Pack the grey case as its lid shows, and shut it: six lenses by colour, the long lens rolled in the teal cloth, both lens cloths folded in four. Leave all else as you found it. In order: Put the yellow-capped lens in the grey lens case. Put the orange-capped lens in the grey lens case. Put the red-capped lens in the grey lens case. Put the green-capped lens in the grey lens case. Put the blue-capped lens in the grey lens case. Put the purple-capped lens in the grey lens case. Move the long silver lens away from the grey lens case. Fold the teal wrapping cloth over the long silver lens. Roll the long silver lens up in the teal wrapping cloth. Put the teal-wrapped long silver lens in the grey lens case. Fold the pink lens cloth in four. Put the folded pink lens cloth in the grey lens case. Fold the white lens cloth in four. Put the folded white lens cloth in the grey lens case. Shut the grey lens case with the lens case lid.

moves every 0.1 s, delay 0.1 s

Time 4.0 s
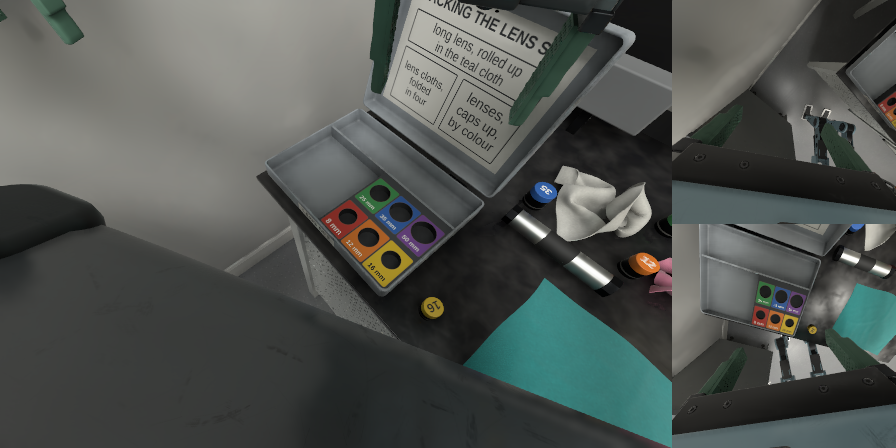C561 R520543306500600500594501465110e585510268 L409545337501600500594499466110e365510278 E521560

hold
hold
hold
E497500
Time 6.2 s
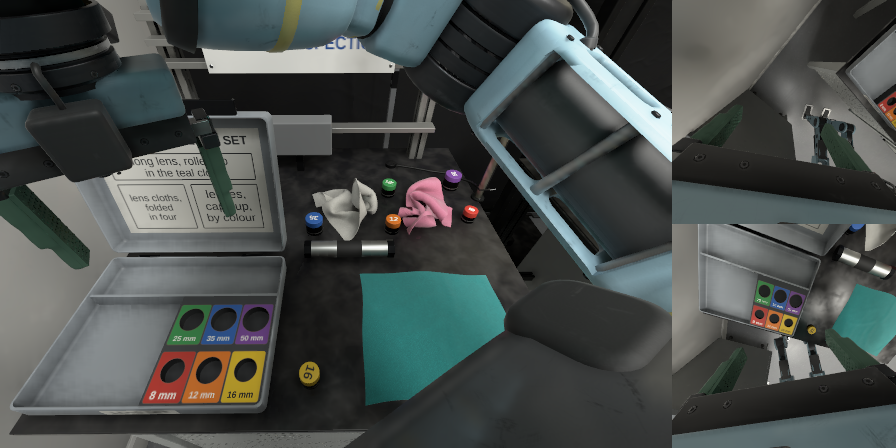C545 R457549293499600500585501553105e528515321 L361549228501600500586499551110e379514155 E470545

R517522494502487502488e521497507
R520525492502485503500e520507510
R521527492502484503493e519515512
R520527492502484503500e518515511
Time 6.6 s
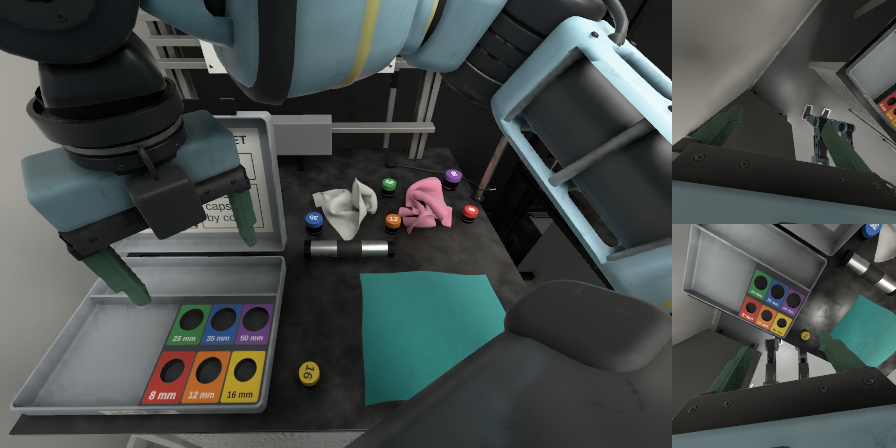C545 R465560290494600503571502570086e536517325 L361549228501600500586499551110e379514155 E470545

R520527492502484503492
R520527492502484503500
R521527492502484503493
R521527492502484503500
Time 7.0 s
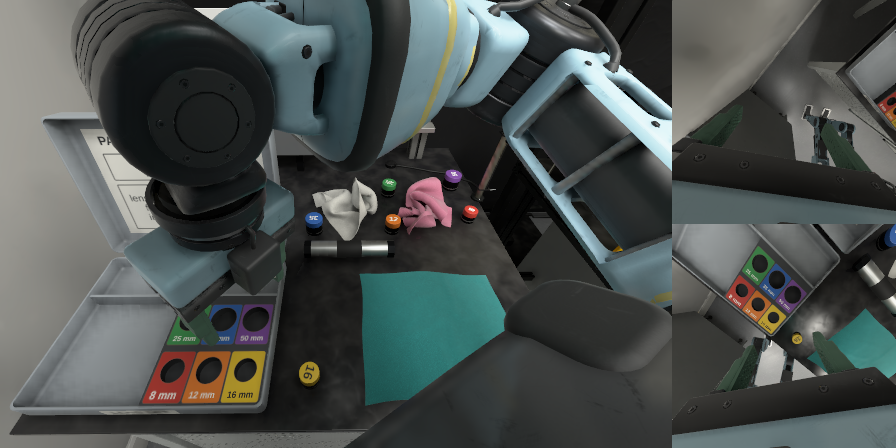C545 R474572287488599504552503585071e544524329 L361549228501600500586499551110e379514155 E470545

R520527491502484502492
R520527491502484502500
R520527492502484503494
R518524493502485503500
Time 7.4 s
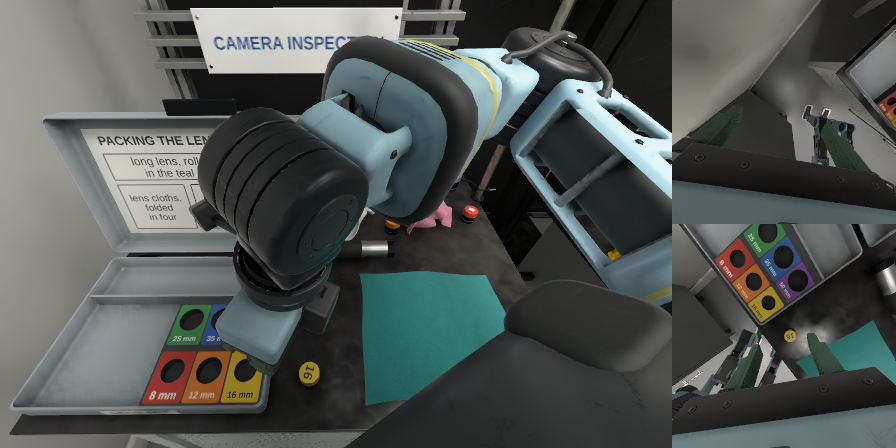C545 R483583283483598504530501595057e551532332 L361549228501600500586499551110e379514155 E470545

R516520493501488502500e515511503
R511514495501492501500
R507509497501495501500
R503504498
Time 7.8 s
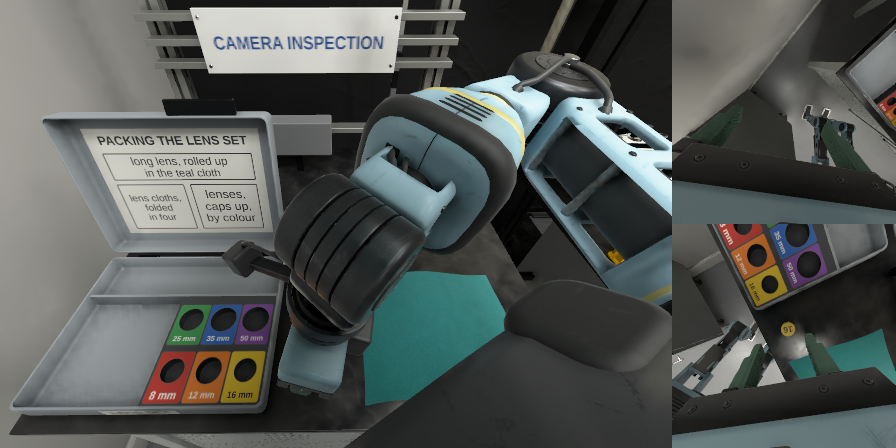C545 R488590281479598504517500599057e555536333 L361549228501600500586499551110e379514155 E470545

R501501499500499500500
hold
hold
R499503501500500500497
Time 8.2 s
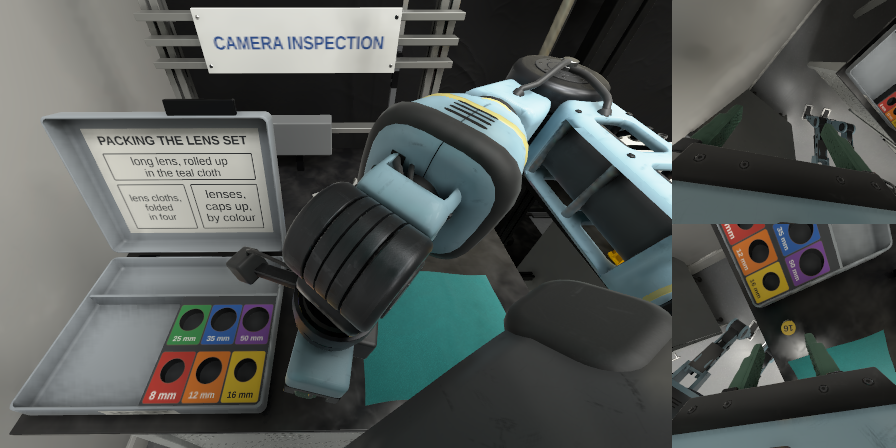C545 R488590281479598503516500599057e555536333 L361549228501600500586499551110e379514155 E470545

R499507502
R499514502
R498519503500500500497
R498522503
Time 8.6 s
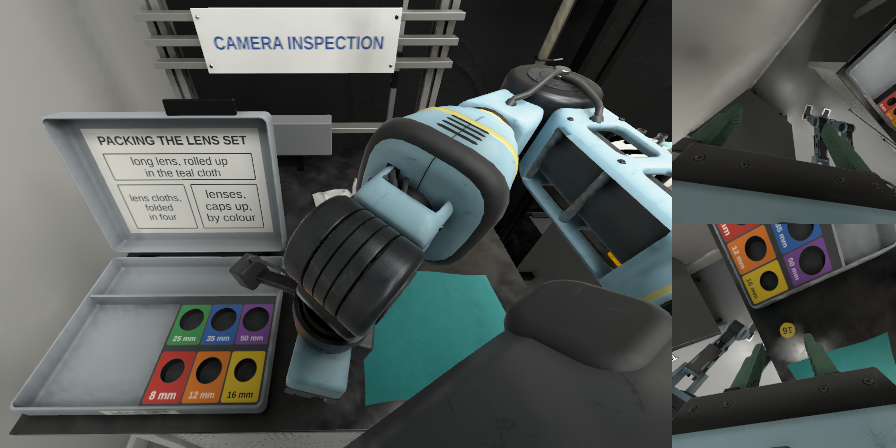C545 R487596282479598503515500599051e555540333 L361549228501600500586500551110e379514155 E470545

R498522503500500500497
R498522503
R498523503
R499521502499500500500
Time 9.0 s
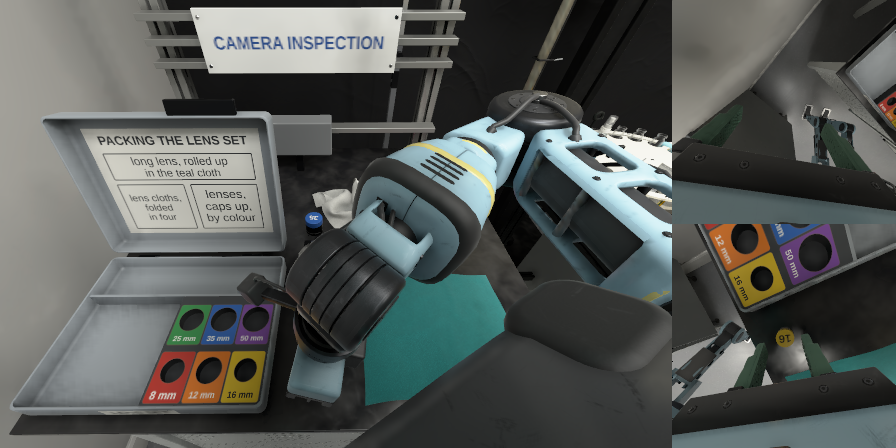C545 R487606283480598504515500599048e555547333 L361549228501600500586500551110e379514155 E470545

R499517501e500508499
R500512501
R500507500
R500504500
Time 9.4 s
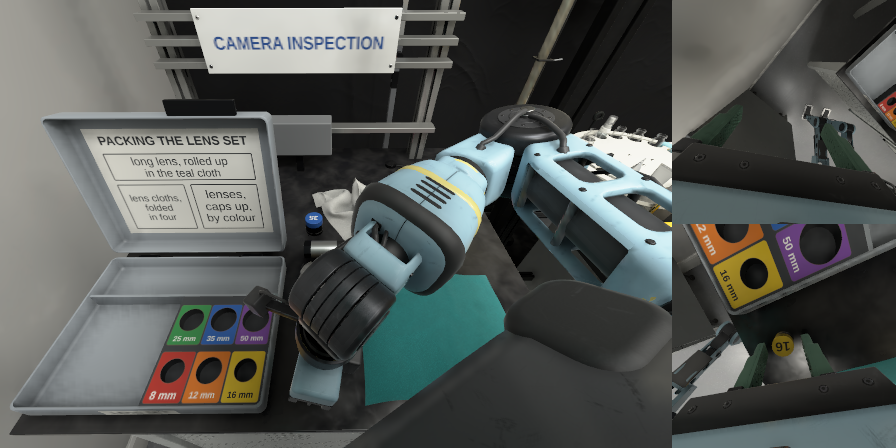C545 R487612283480598503515500599048e556550333 L361549228501600500586500551110e379514155 E470545

hold
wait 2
R500499500500500500495
hold
R500500500500500500495
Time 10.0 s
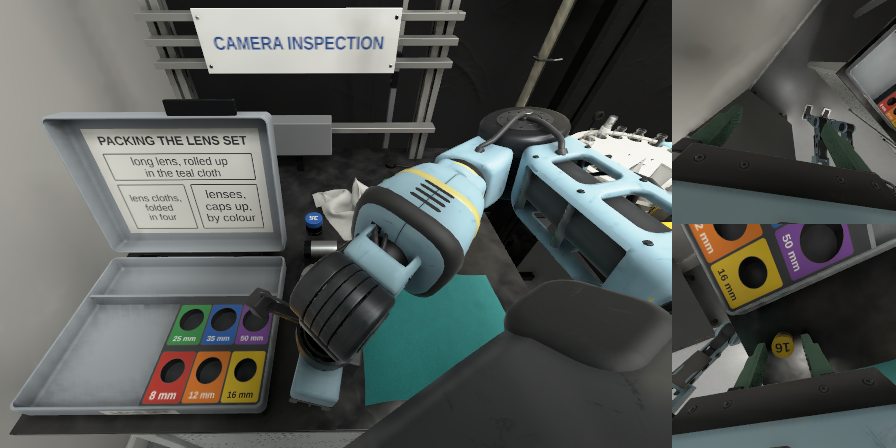C545 R486612283480598503515500599043e555550333 L361549228501600500586499551110e379514155 E470545

R500500500500500500495
hold
R500500500500500500495
hold
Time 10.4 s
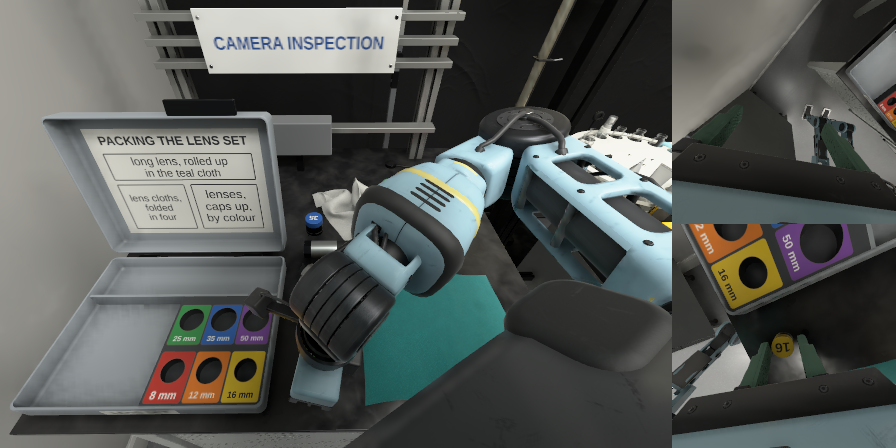C545 R486612283480598503515500599033e556550333 L361549228501600500586499551110e379514155 E470545

R500500500500500500495
hold
R500500500500500500495
hold
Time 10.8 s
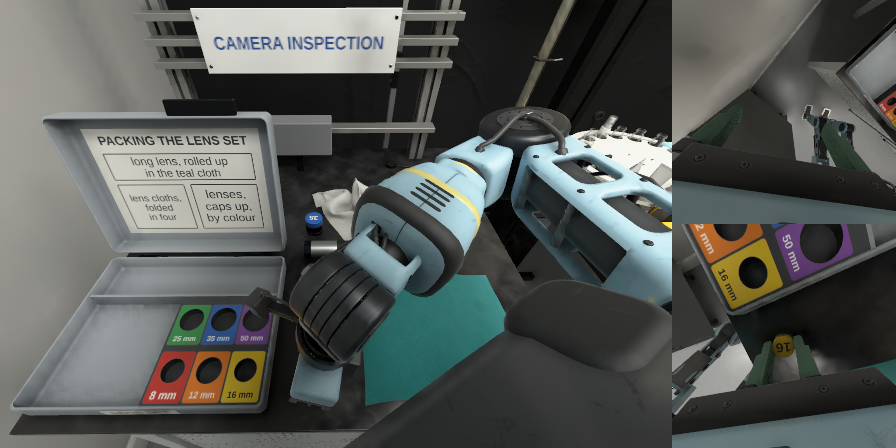C545 R486612283480598503515500599028e556550333 L361549228501600500586499551110e379514155 E470545

R500500500500500500495
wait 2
R500496500
R500490500
R500480500
R499473500
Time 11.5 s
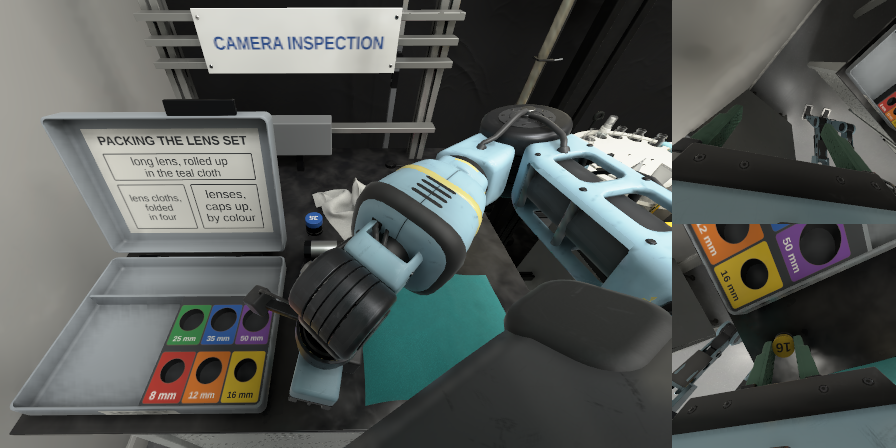C545 R486609283480598503515501599028e556548333 L361549228501600500586500551110e379514155 E470545

R494471500
R487474500501499500500
R478483500501497500500
R471493499500496500500e474494497
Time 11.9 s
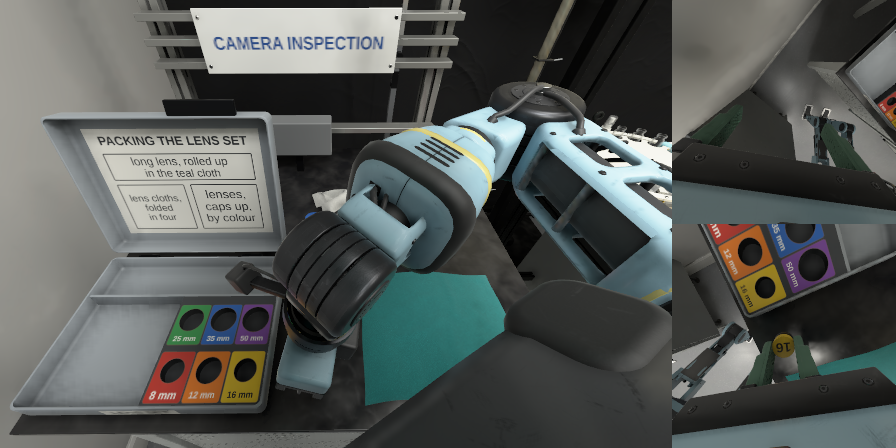C545 R482597283479598503514500599028e551541333 L361549228501600500586500551110e379514155 E470545

R467498500500496500500e472495496
R467500500500497500500
R471504500500497501500
R478508500
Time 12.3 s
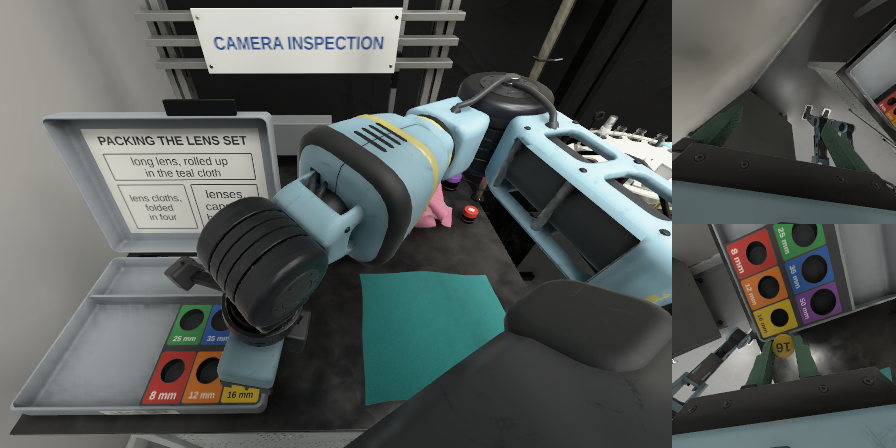C545 R469597283480598502509500600028e539541331 L361549228500600500586500551110e379514156 E470545

R489509500
R497508500500499500500
hold
R500501500500500500500
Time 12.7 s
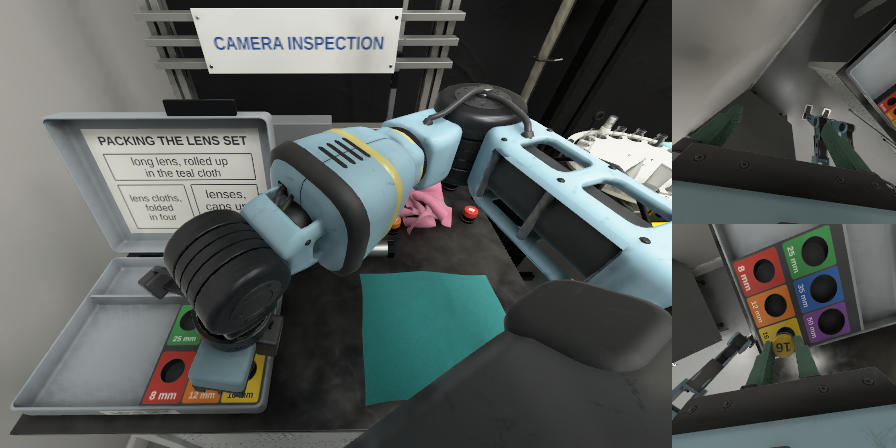C545 R464600283479598502507500600028e537543330 L361549228501600500586500551110e379514155 E470545

R500500500
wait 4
R501500500
hold
hold
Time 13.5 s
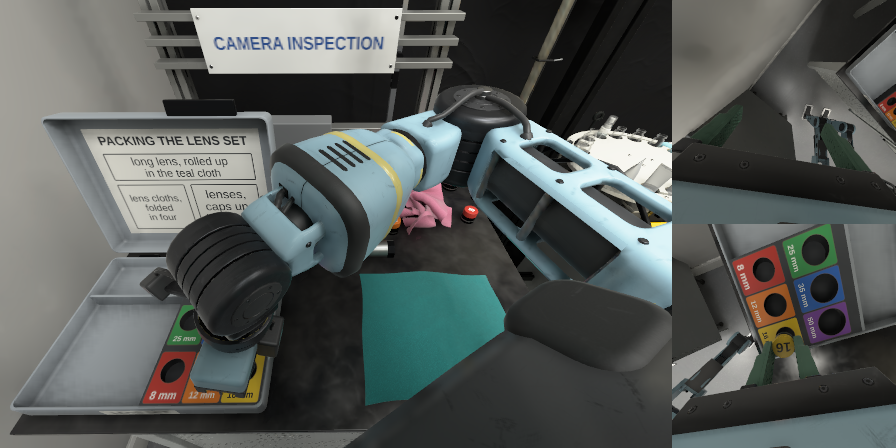C545 R465600283479598502507500600028e537543330 L361549228501600500586499551110e379514155 E470545

hold
R500501501
R499502501
R499504501
R499505501
R499505501
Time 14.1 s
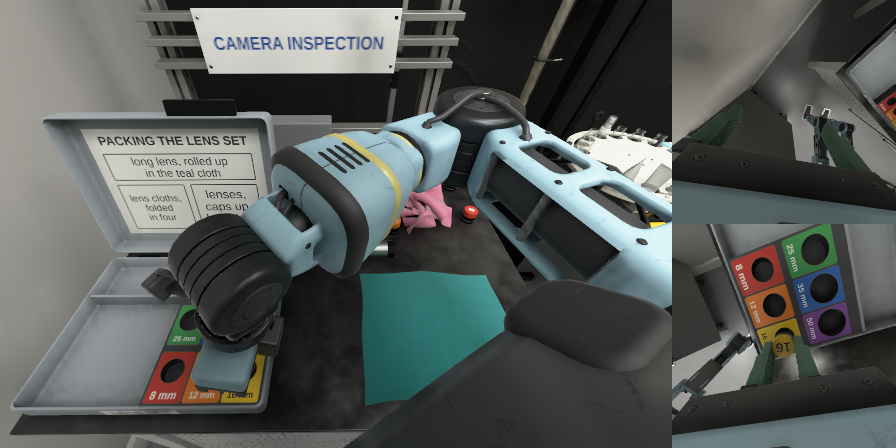C545 R464602283479598502507500600028e537544330 L361549228501600500586499551110e379514155 E470545

R499505501
R499505500
R500506500
R500506500
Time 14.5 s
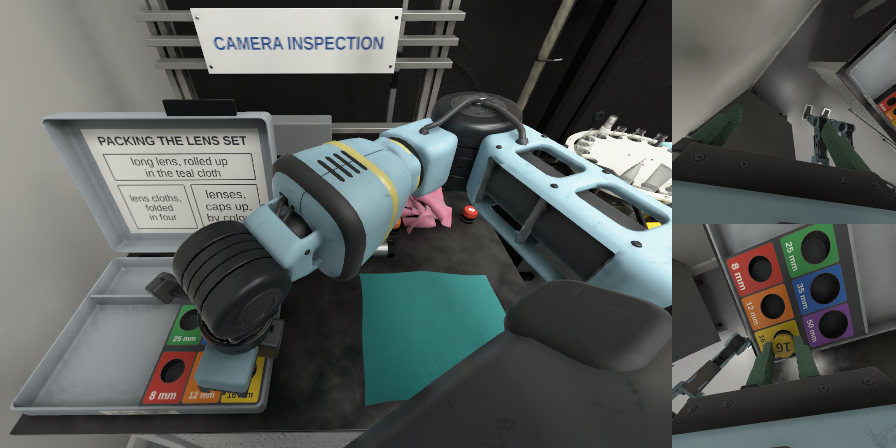C545 R464604284479598502507500600028e537545330 L361549228501600500586500551110e379514155 E470545

R500506500
R500505500
R500505500
R500505500
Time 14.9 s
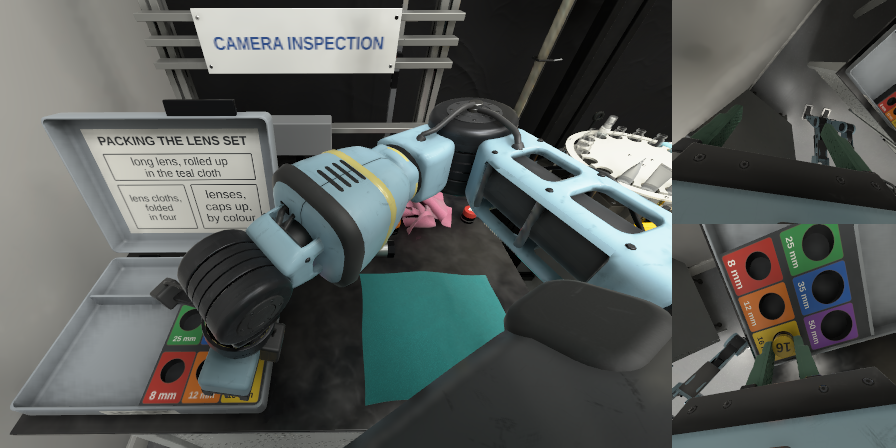C545 R464606284479598502507500600028e537547330 L361549228501600500586500551110e379514155 E470545

hold
R500501500
hold
hold
R500501500500500500513
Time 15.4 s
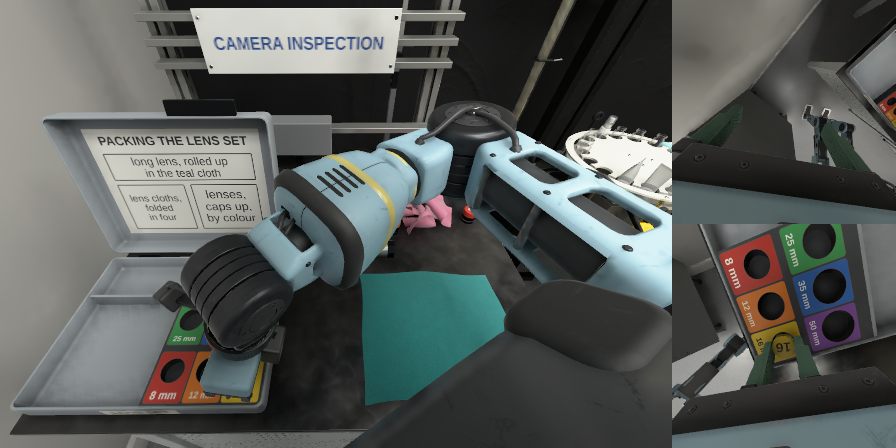C545 R464607284479598502507500600028e537547330 L361549228501600500586500551110e379514155 E470545

hold
hold
hold
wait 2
R500493500
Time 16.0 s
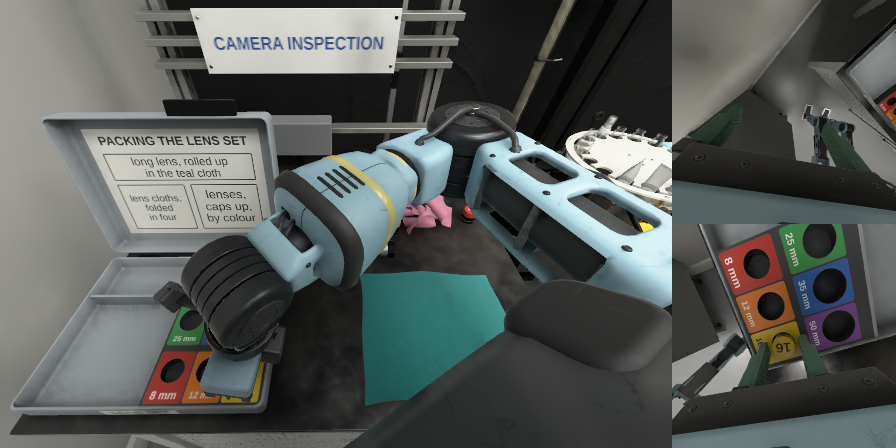C545 R464608284479598502507500600041e537548330 L361549228501600500586499551110e379514155 E470545

R500484500
R502471502e502480500
R506464507
R516470518
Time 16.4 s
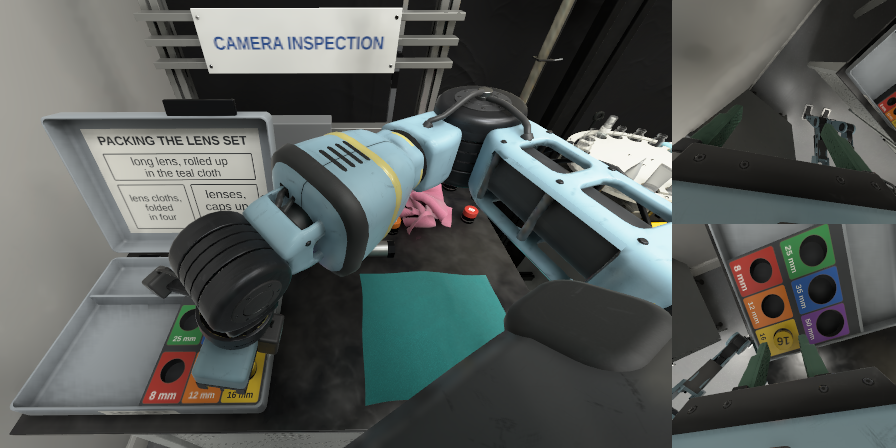C545 R465596285479598502507500600041e539540330 L361549228501600500586499551110e379514156 E470545

R526482530500501500503
R531493537500502500500
R532498538
R532501537499501499500e550502500
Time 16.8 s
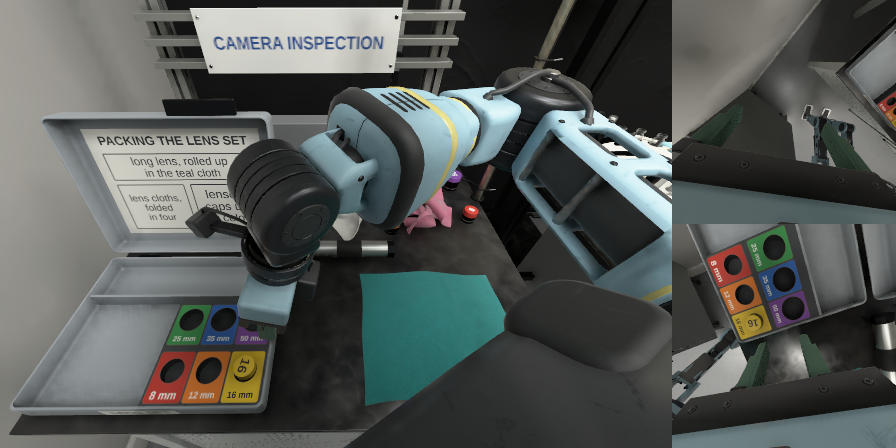C545 R477592300479598502509500600044e558540333 L361549228501600500586499551110e379514155 E470545

R532502538e549501497
R532501538500501500500e547503494
R532501538500502500503e542503491
R531500538
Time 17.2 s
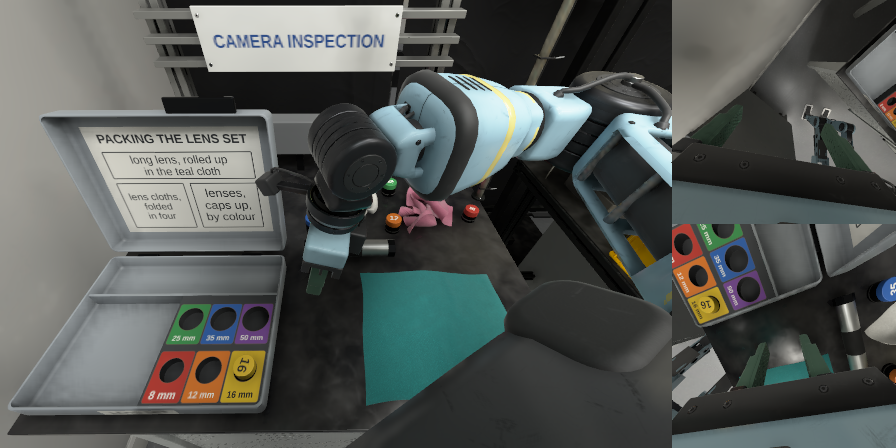C545 R491592317479598502511500599044e579541331 L361549228501600500586499551110e379514155 E470545

R531502538500501500505
R532502538500501500500
R532501538501502500506
R532501538
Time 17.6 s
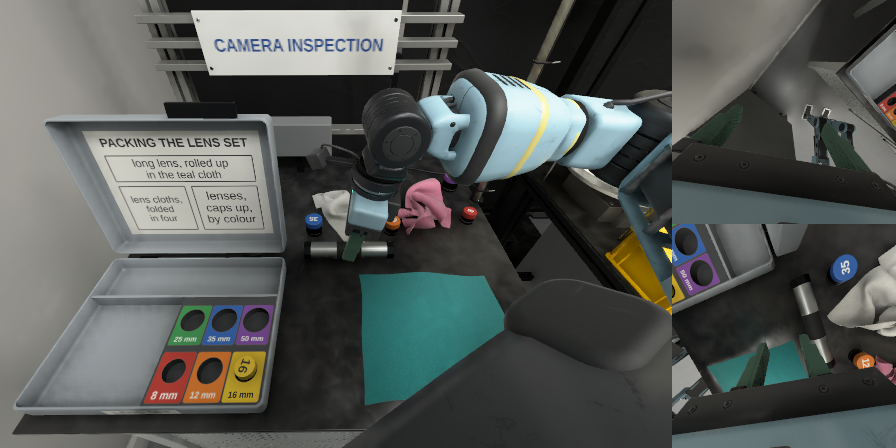C545 R505594334479598502513500599050e594544326 L361551228501600500586499551110e379515156 E470545

R531501539500501500500
R531501539500501500500
R531501537500502500500
R529500534
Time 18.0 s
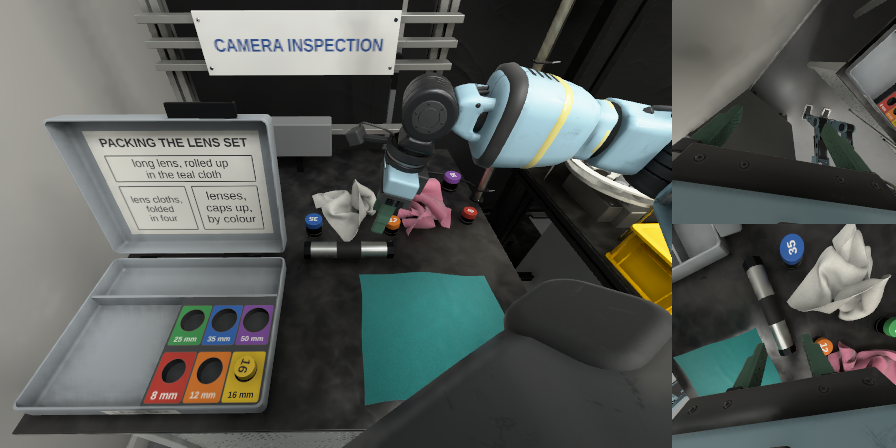C545 R519594350479598503515500599050e602545321 L361550228501600500586499551110e379515155 E470545

R524500530500501500503e510497494
R517501521
R510500513
R505500506
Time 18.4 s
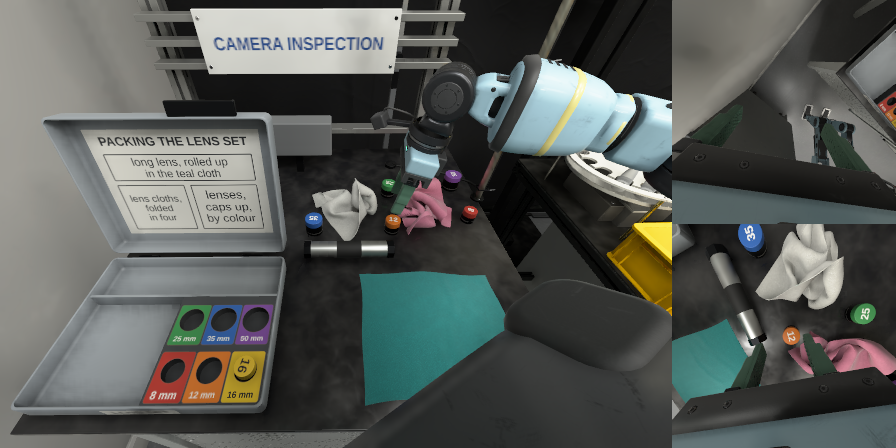C545 R527594360479598503515501599053e605544319 L361550228501600500586499551110e379515155 E470545

hold
hold
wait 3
R499503500
R499508501
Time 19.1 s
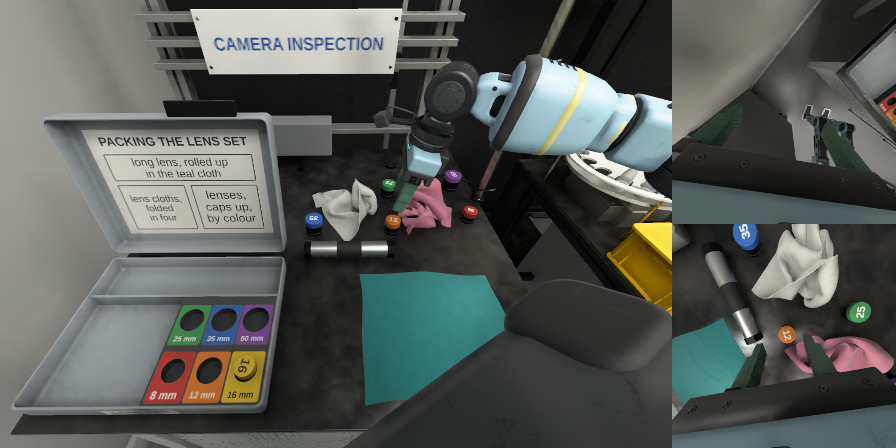C545 R528594361480598503515500599053e605544319 L361550228501600500586500551110e379515155 E470545

R500514502
R500520502501501500497
R500523502
R500523502
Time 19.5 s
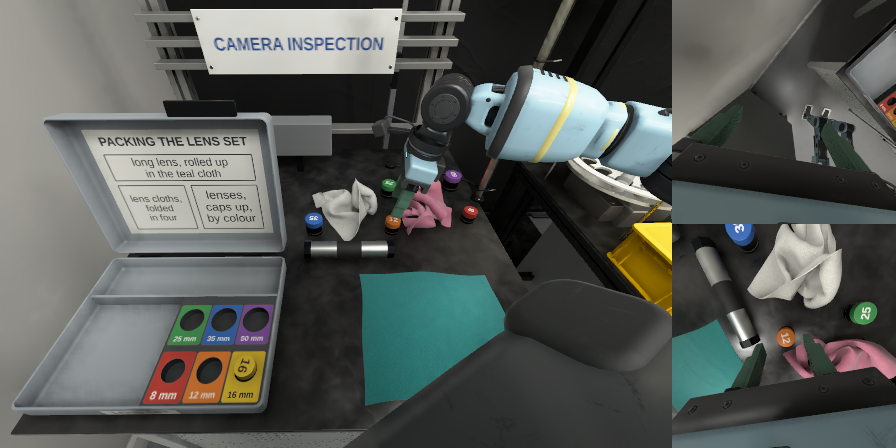C545 R527601361480598504516500599050e605546319 L361550228501600500586500551110e379515155 E470545

R500522502
R500519500
R500513500
R500508500
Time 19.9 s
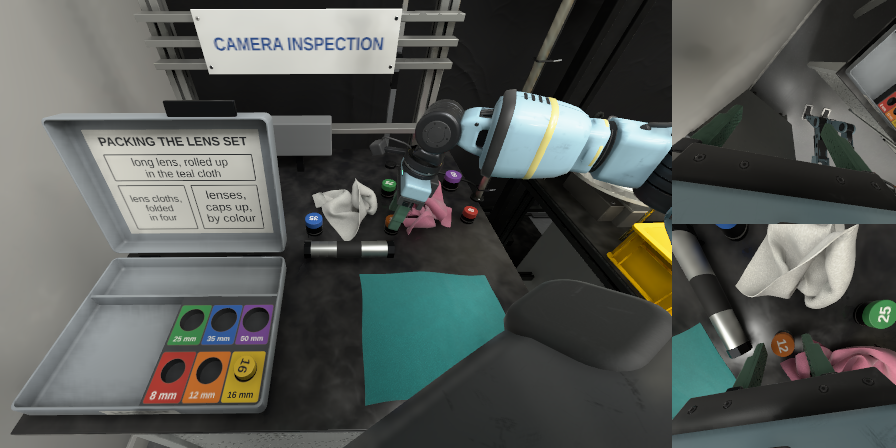C545 R527610362480598504516499599050e605549320 L361550228501600500586500551110e379515155 E470545

hold
hold
hold
R500500500500500500495
hold
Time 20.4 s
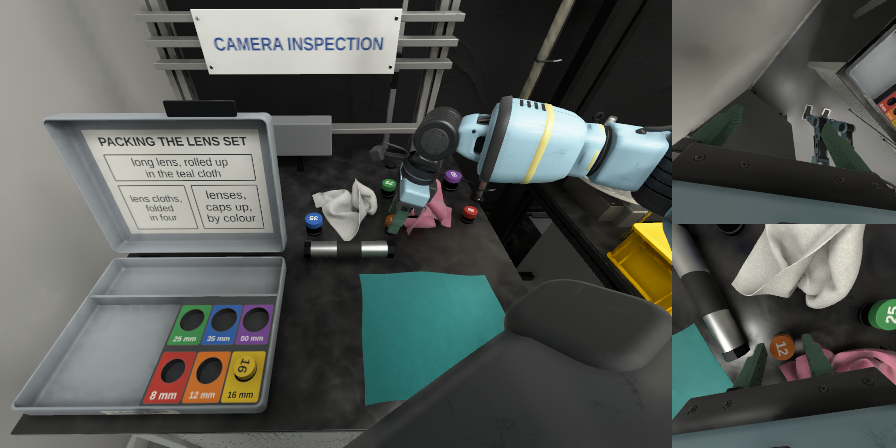C545 R527611362480598504516499599050e604549320 L361550228501600500586499551110e379515155 E470545

R500500500500500500495
R500500500500500500495
hold
R500500500500500500495
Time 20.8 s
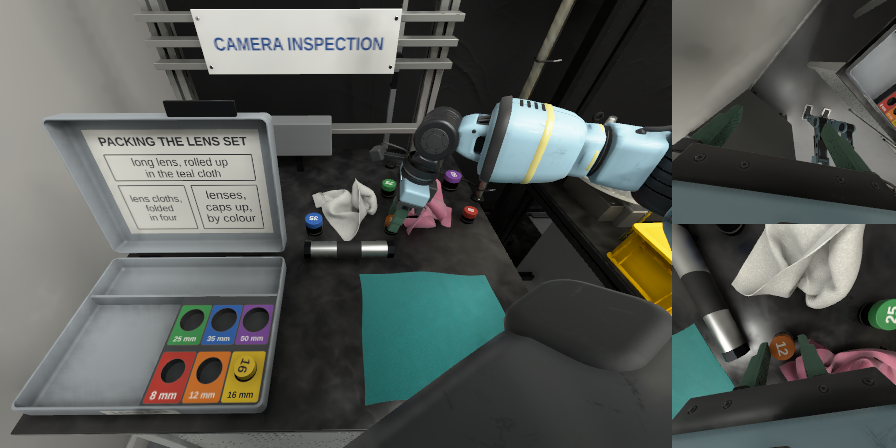C545 R527611362480598504516499599040e604549320 L361550228501600500586499551110e379515155 E470545

hold
R500500500500500500495
hold
R500500500500500500495
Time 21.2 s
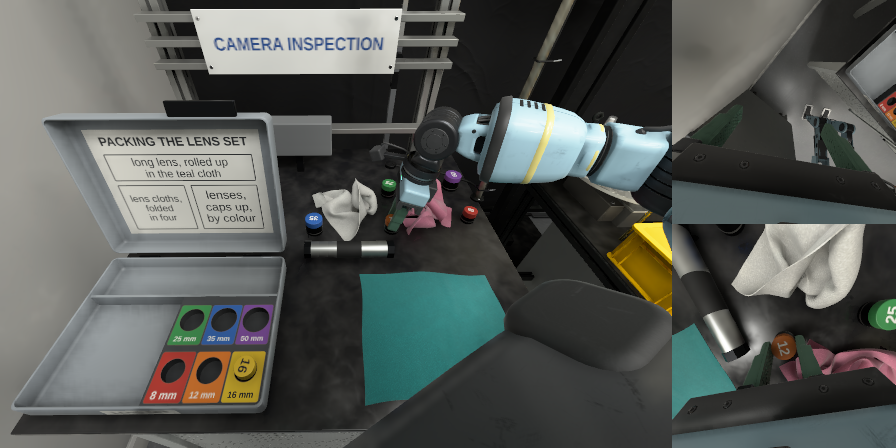C545 R527611362480598504516499599032e604549320 L361550228501600500586500551110e379515155 E470545

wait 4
R500494500
R500486500
R500473500
R498464498e501487500
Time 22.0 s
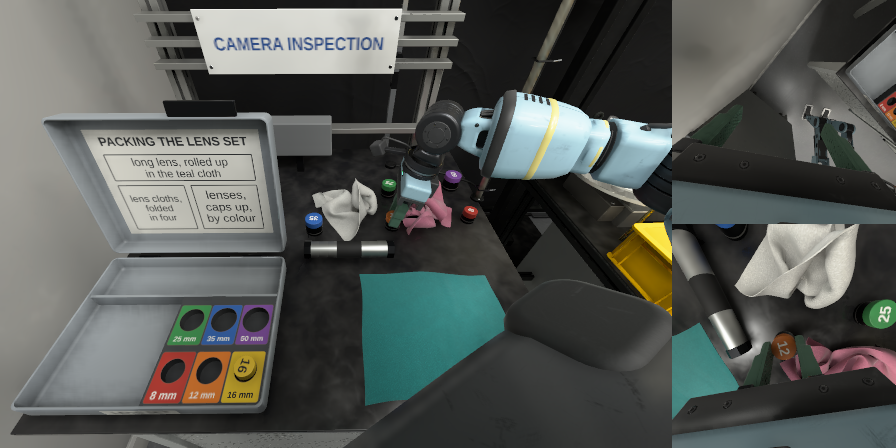C545 R527605362480598504516499599032e605548319 L361550228501600500586500551110e379515155 E470545

R491464490
R483470482500499500500
R475482475
R470494470499499500500
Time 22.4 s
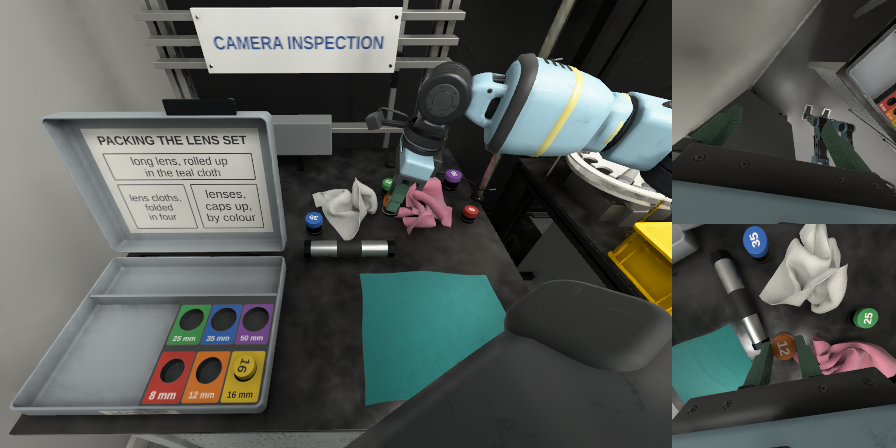C545 R521592355479598504516499599032e603543321 L361549228501600500586500551110e379514156 E470545

R468499468499499500500
R468500468500498500500e482496510
R469500468
R469499468500499500500
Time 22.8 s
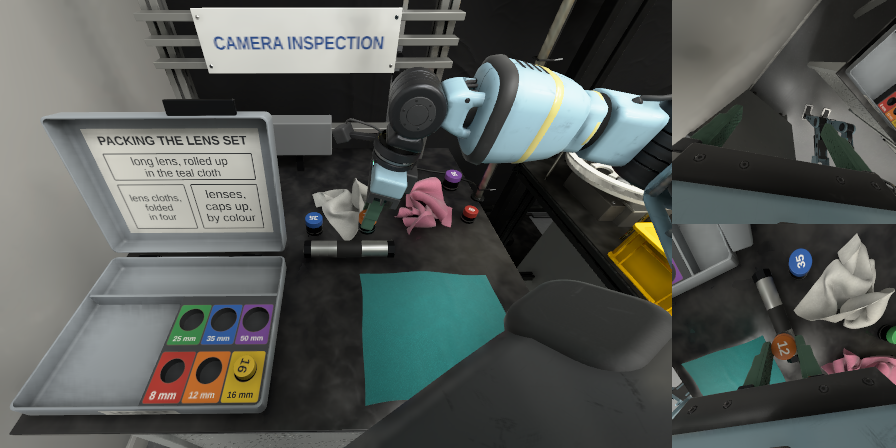C545 R507592341479598504514499599032e594542325 L361549228500600500586500551110e379514155 E470545

R469500468499499500500
R468500469499499500500
R468499469500499500500e468497511
R468499468500499500500e466494509
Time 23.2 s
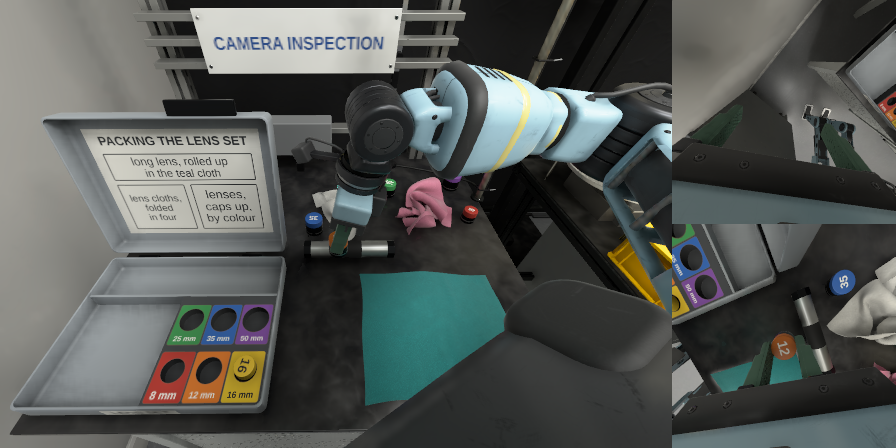C545 R493591326479598503512500599032e582541330 L361549228500600500586500551110e379514155 E470545

R469499468500499500500e465496508
R468499469500498500500e463497507
R470503468e459500505
R468498468e460495503
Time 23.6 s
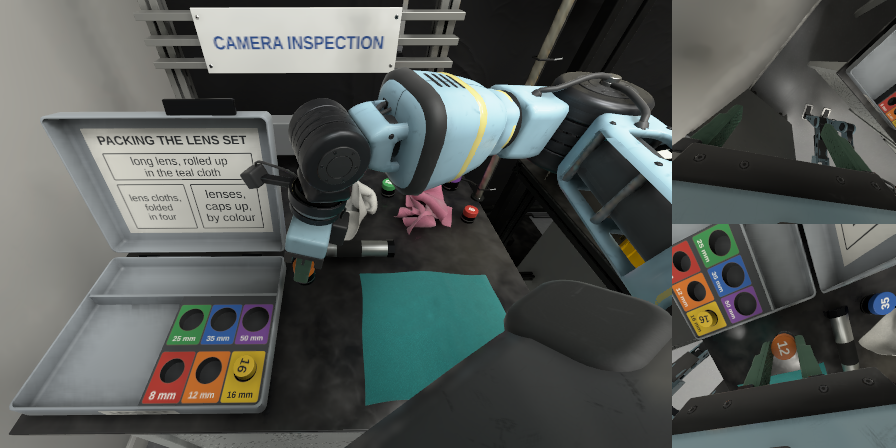C545 R479591312480598502510500599032e565540333 L361549228501600500586500551110e379514155 E470545

R468499468500499501500e458495500
R468499469
R468499469500499500500
R468500468500499500500
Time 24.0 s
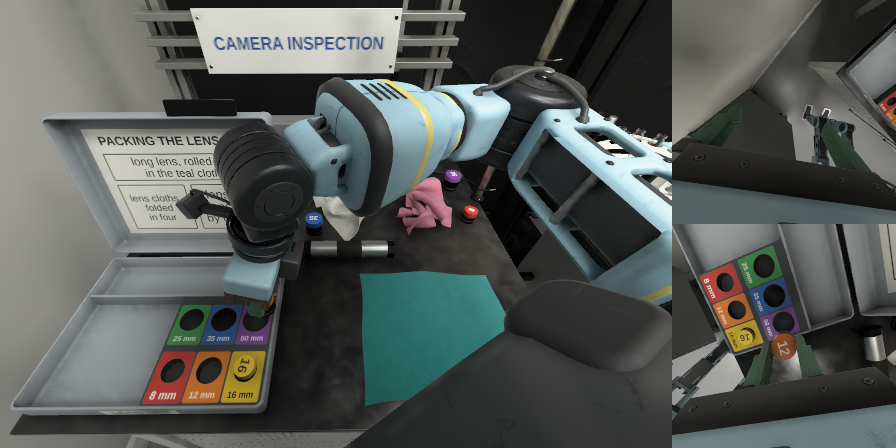C545 R465591298480598502509500600032e546538332 L361549228500600500586500551110e379514155 E470545

R468500468500498500500
R470502470e460498489
R476509476e469500490
R483515484
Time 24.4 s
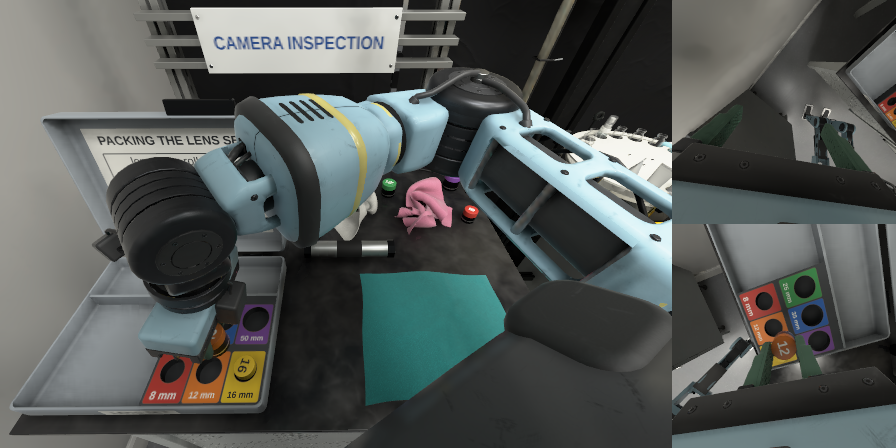C545 R453593286480598502508500600032e529538327 L361549228501600500586500551110e379514156 E470545

R492516492
R498513498
R500506499
hold
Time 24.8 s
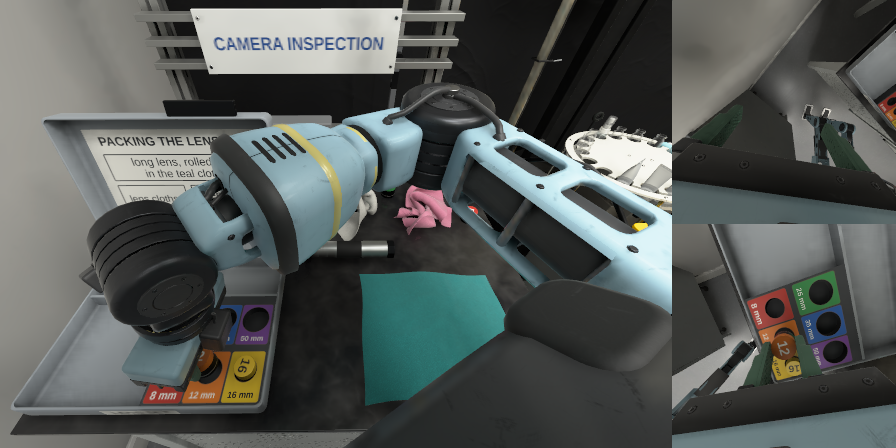C545 R451599283479598501508500600032e526541326 L361550228501600500586500551110e379514155 E470545

hold
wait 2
R500502500
R500504500
R500505500
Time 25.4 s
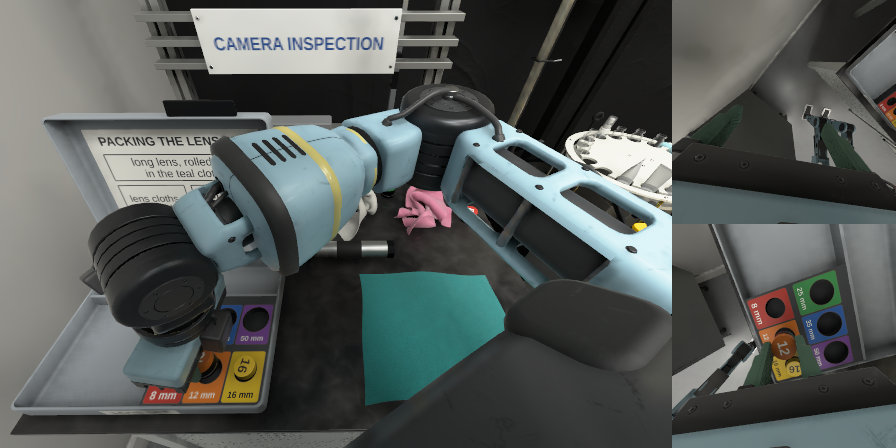C545 R451599283479598501507500600032e526542326 L361550228501600500586499551110e379515155 E470545

R500505500
R500505499
R500505499
R500506500
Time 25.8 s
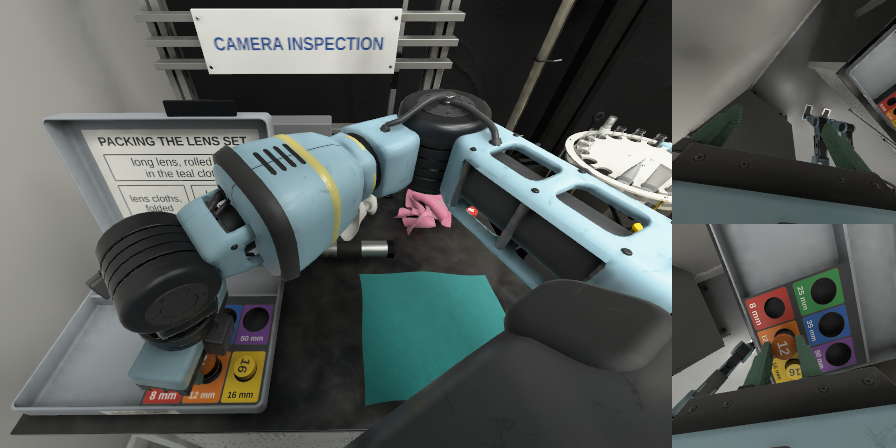C545 R451601283479598501507500600032e526543326 L361550228501600500586499551110e379515155 E470545

R500506500
R500505500
R500505500
R500506500
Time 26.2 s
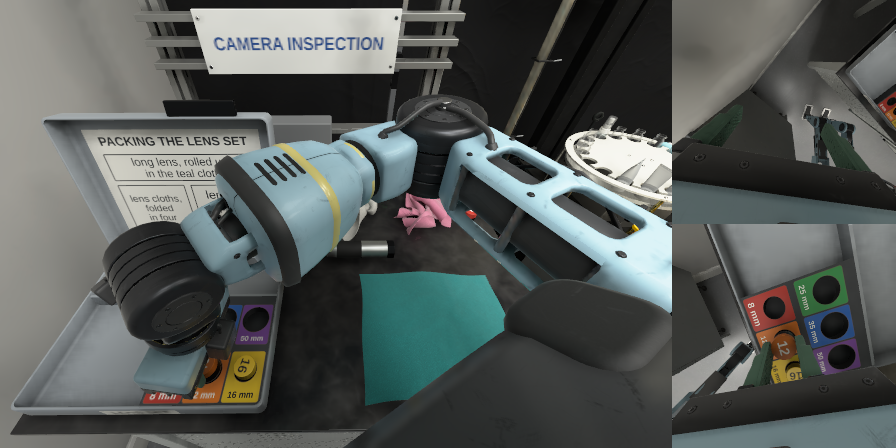C545 R451604283479598501507500600032e526545326 L361550228501600500586499551110e379514155 E470545

R500506500
R500506500
R500505500
R500500500
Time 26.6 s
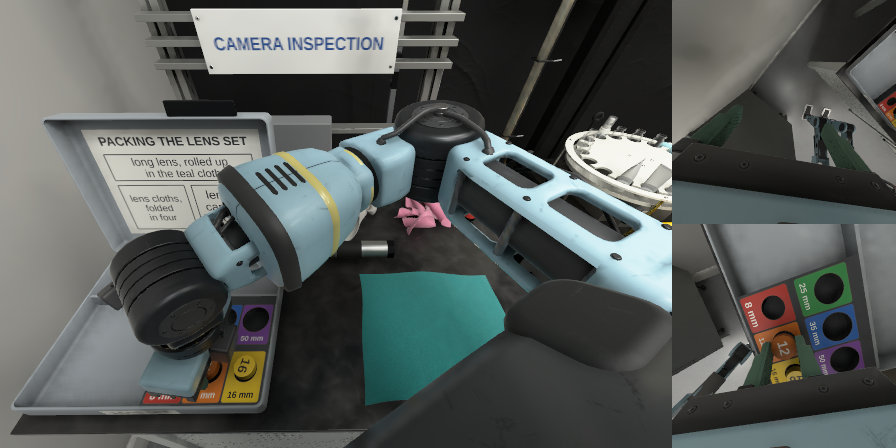C545 R451606283479598501507500600032e526546326 L361550228501600500586500551110e379514156 E470545

hold
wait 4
R500500500500500500512
hold
hold
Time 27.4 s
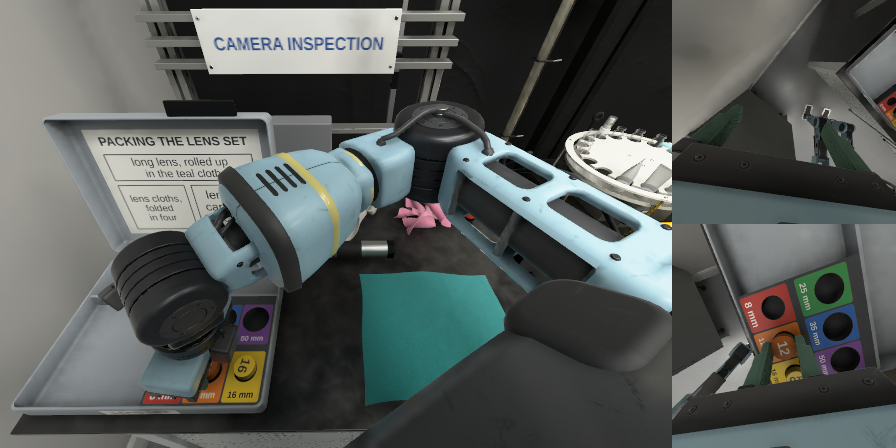C545 R451606283479598501507500600040e526546326 L361550228501600500586499551110e379515155 E470545

hold
hold
hold
R500493500
R501484501
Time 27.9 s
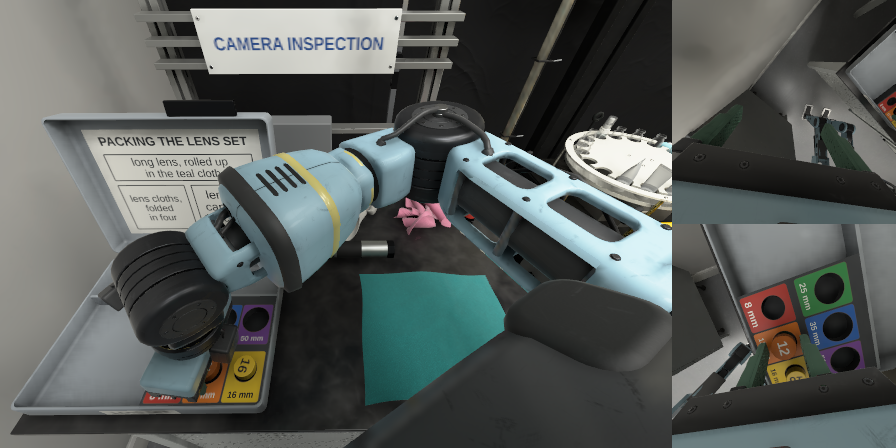C545 R451605283479598501507500600044e526546326 L361550228501600500586500551110e379514155 E470545

R503472502
R506465503
R512471508500505500500
R519483514500511500500
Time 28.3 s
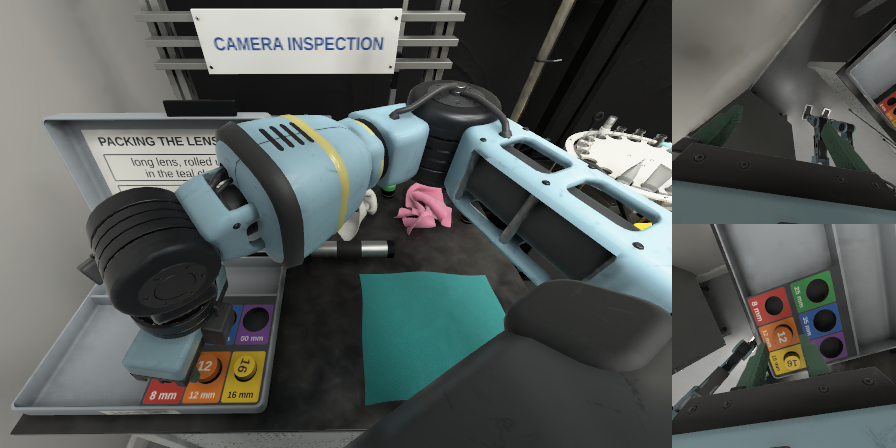C545 R454593285479598502510500599044e529539327 L361550228501600500586499551110e379515156 E470545

R524492518500515500500e526492508
R527497520500516500500e529495508
R529500521500517500500e533497508
R531501522500517500500
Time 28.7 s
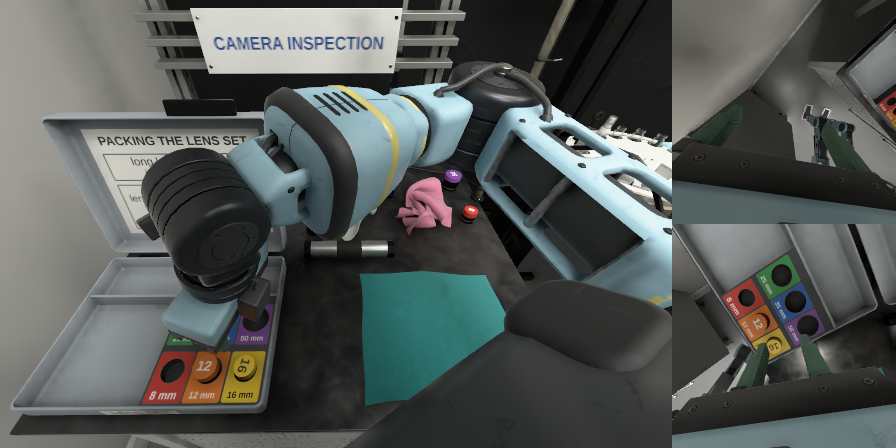C545 R465590294480598507533500594044e542537331 L361550228501600500586499551110e379514155 E470545

R531501522500517499500
R531502522500517499500
R531502522500517500500
R531501522500516500500
